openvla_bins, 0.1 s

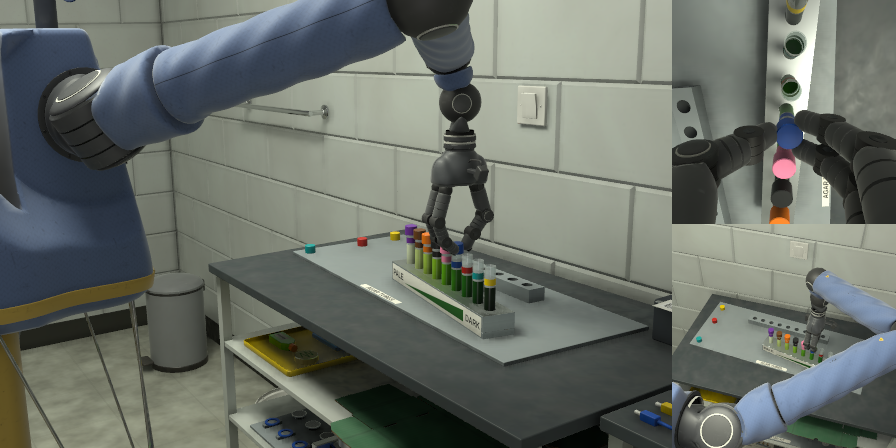R 235 33 1524, 3 98 22, -94 10 -33, 13, tips 0 -17 176, 15 19 178, -15 19 177. Camera 523, -3 -97 -22

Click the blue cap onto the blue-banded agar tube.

128 133 129 128 128 128 0 128 128 128 128 128 128 128 128 128
